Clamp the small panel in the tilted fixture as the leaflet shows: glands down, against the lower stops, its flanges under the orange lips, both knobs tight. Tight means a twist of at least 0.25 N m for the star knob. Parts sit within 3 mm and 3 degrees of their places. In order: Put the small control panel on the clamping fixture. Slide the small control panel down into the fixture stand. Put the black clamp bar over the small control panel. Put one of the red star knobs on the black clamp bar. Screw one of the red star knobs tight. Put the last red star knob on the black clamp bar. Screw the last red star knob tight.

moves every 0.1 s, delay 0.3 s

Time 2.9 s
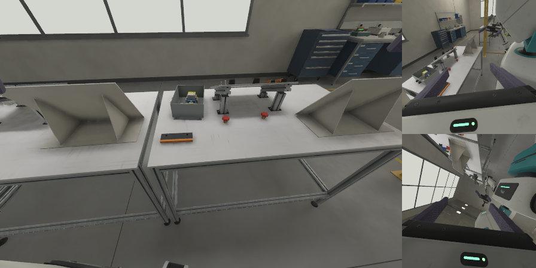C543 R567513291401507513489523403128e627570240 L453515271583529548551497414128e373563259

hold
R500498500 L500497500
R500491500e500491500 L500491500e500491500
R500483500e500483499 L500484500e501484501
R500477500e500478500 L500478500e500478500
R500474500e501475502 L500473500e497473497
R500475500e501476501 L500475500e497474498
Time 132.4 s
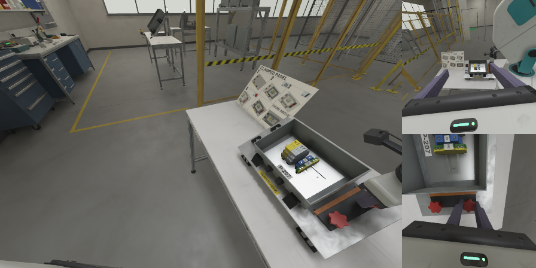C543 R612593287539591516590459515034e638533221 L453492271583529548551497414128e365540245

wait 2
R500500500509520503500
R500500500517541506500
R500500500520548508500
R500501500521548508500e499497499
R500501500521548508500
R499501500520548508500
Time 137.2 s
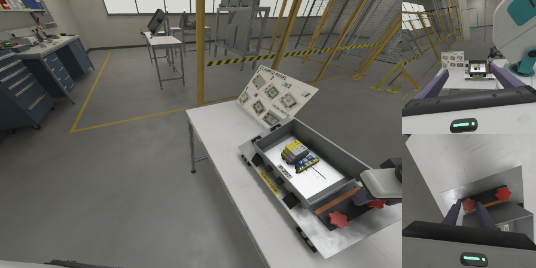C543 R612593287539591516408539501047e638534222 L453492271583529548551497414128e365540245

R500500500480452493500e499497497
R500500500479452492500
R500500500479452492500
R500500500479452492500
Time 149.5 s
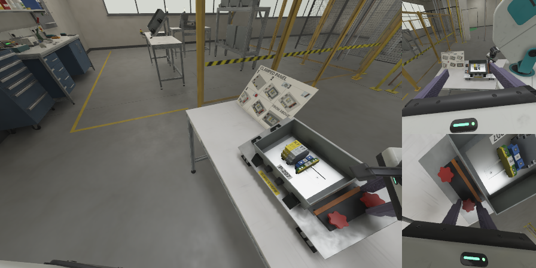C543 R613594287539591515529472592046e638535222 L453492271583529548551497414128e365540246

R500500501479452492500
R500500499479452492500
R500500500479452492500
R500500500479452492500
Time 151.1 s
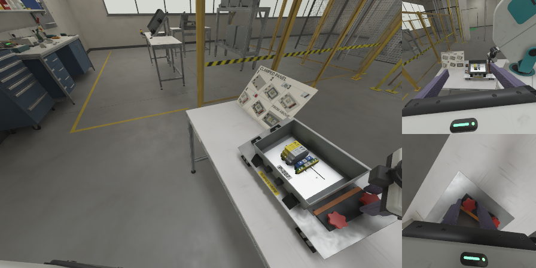C543 R613595287539591516455534417046e638535222 L453493271583529548551497414128e365541246

R500500500479452492500
R500499500479453492500
R500500499479453492500
R500500500479452492500
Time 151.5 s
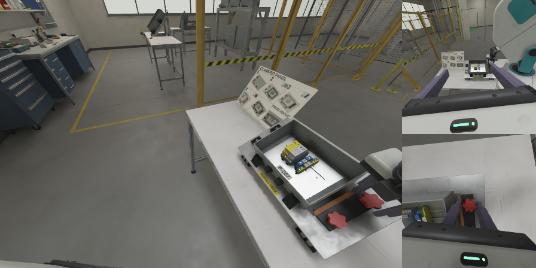C543 R613595287539591516527506404046e638535221 L453493271583529548551497414128e365541246

R500500500480452492500
R500500500480452492500
R500500500480455492460e500497499
R501500500487472495460
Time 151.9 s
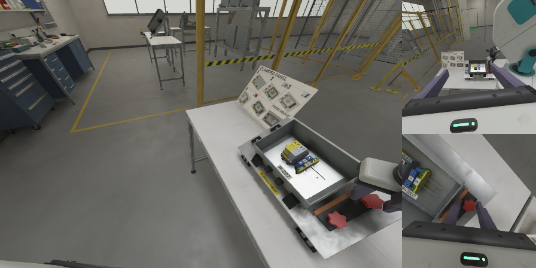C543 R613595287539591516582474449046e638534222 L453493271583529548551497414128e365541245

R500499500496490498460
R500500500499498500500
R500500500500500500460
R500500500500500500490
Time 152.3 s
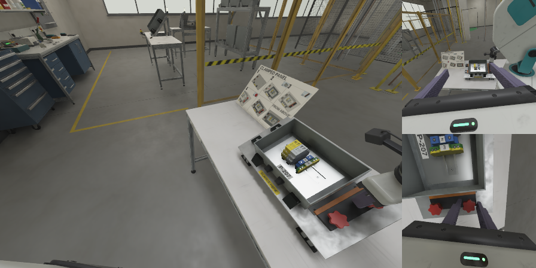C543 R613594287539591516590459512046e638533221 L453492271583529548551497414128e365540245

R500500500500500500490
R500500500500500500490
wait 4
R500500500509521503500
R500500500518541507500
R500501500520547508500
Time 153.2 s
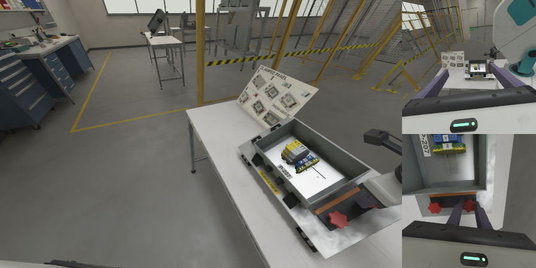C543 R613594287539591516590459514034e638533221 L453492271583529548551497414128e365540245

R500501500520548508500
R500501500521548508500
R500501500521548508500
R499501500521548508500e499498501
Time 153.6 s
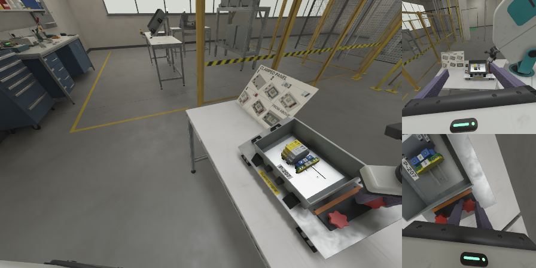C543 R613594287539591516587469463034e638534221 L453492271583529548551497414128e365540245

R499501501521548508500
R499501501521548508500
R499501501521548508500
R499501501521548509500
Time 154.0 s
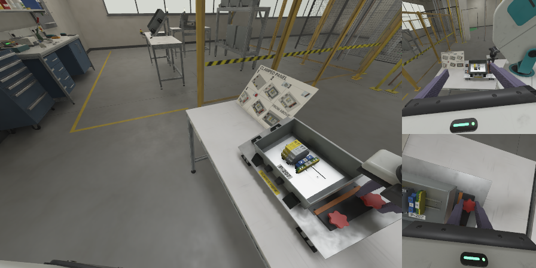C543 R613594287539591516539499408034e638534221 L453492271583529548551497414128e365540245

R499501502521548509500
R499501502521548508500
R499501502521548509500e499497501
R499501502521548509500
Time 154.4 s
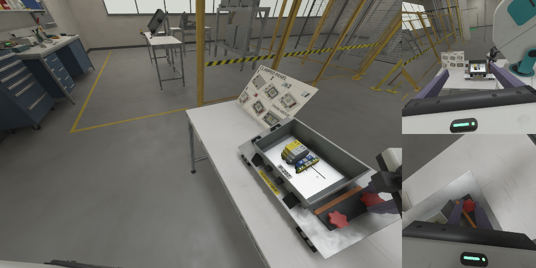C543 R613594286539591516467530410034e638534221 L453492271583529548551497414128e365540245

R499500503521548508500
R500500503521548508500
R500500503521548508500
R500500503521548508500
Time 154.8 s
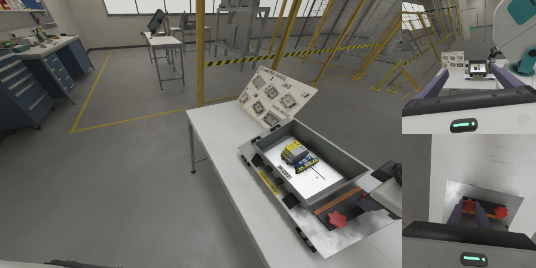C543 R613595286539591516415542468034e638535221 L453493271583529548551497414128e365541246

R500500503521547508500
R501500503519544507500
R501500503517539507500
R501500502515534506500
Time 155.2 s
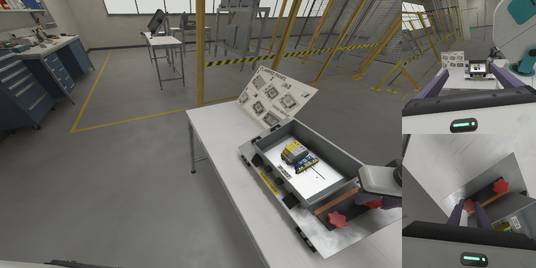C543 R613595286539591515415529545034e638535221 L453493271583529548551497414128e365541246

R501500502513529505500
R501500502511524504500
R501500502509520503500e499497500
R501500502507516502500
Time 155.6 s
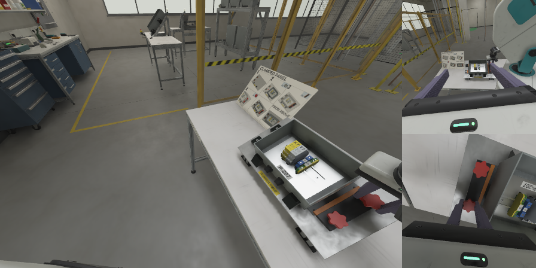C543 R613595286539591516455504589034e638536221 L453493271583529548551497414128e365541246

R501500502506513502500
hold
R501500502502504500500
hold
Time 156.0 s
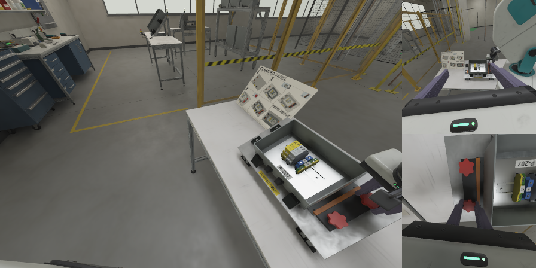C543 R612595286539591516483490598034e638535221 L453493271583529548551497414128e365541246

hold
R500499501500501500516
R499498500500500500500
R498496499
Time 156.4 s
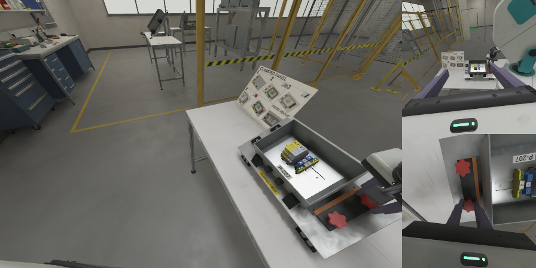C543 R612595286539591516488488599034e638535222 L453493271583529548551497414128e365541246

R497493499
R494488498
R493485497
R493483497
R493484497
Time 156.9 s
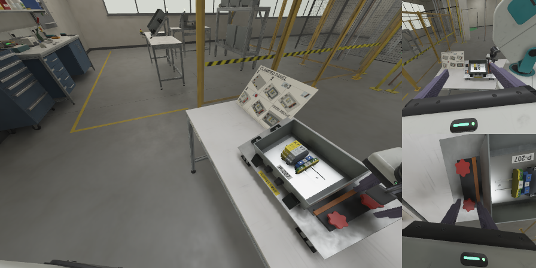C543 R612593286539591516488488599050e638535222 L453493271583529548551497414128e365541245

R495488498
R497493499
R498496500
hold
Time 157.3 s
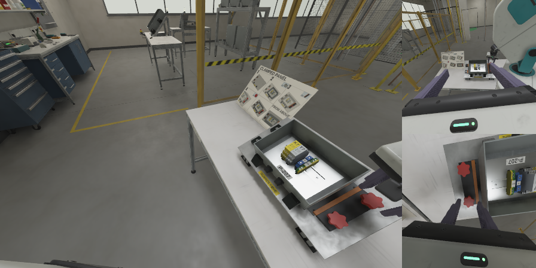C543 R609586285539591516488488599050e638533224 L453493271583529548551497414128e365541246

hold
hold
R501497500501499502503
R501491500503498504511
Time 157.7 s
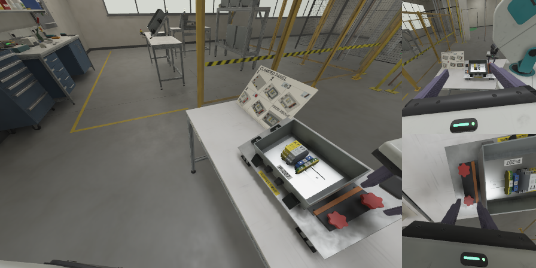C543 R608584285539591516488488599050e638532225 L453493271583529548551497414128e365541245

R500482500505497506500
R500475501507495509521
R500470502509494512500
R501467501510494513508
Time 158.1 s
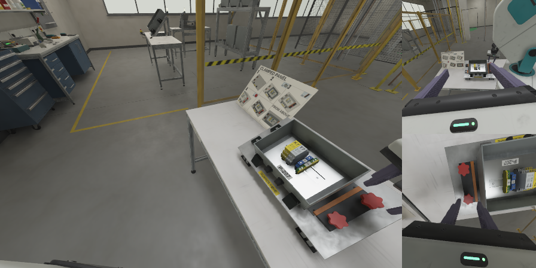C543 R608581284535592519487485598059e638533222 L453493271583529548551497414128e365541245

R500468501509494512500e498513476
R500472501508495510500e498511484
R500479501506496507500e499508490
R500487501504497505500e499504494
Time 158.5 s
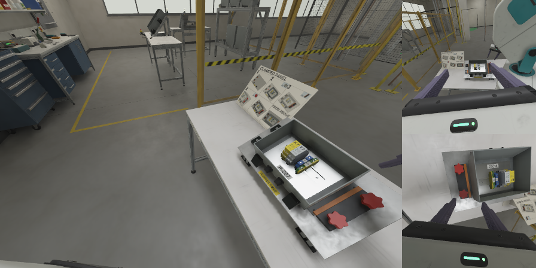C543 R608568285516593534483469593079e638536209 L453493271583529548551497414128e365541246

R500495500e500503498 Le501500500
hold
R500500500
hold
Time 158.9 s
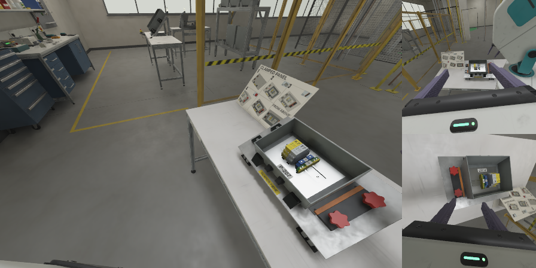C543 R608558285504591542481460590079e637539204 L453491271583529548551497414128e365539245

hold
hold
hold
hold
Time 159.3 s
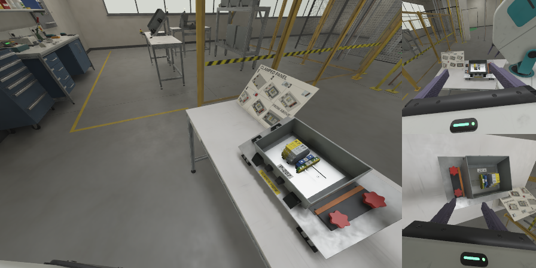C543 R608558285504591541481460590079e637539204 L453491271583529548551497414128e365539245

hold
hold
hold
hold
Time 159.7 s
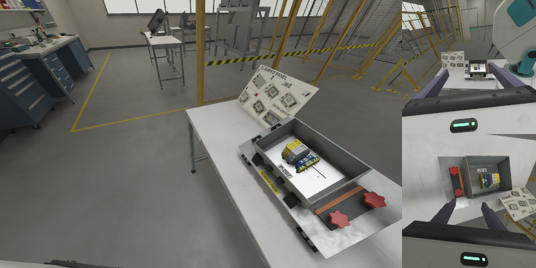C543 R608558285504591541481460590079e637539204 L453491271583529548551497414128e365539245

done
